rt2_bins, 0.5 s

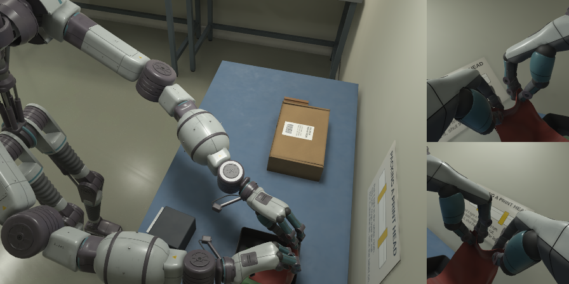R 1015 -276 991, 66 28 -69, 63 28 72, 0, tips 23 57 150, 30 75 156, 5 70 156. L 1013 -199 990, 65 -29 -70, -65 27 -71, 0, tips 23 -55 150, 30 -74 156, 6 -70 155. Base. Camera 950 -733 1939, -20 65 -74, 96 29 0

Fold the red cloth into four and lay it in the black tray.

0 130 128 108 123 137 119 255 128 128 128 128 128 128 128 128 128 132 128 109 131 136 120 255 128 128 128 128 128 128 128 128 128 128 128 128
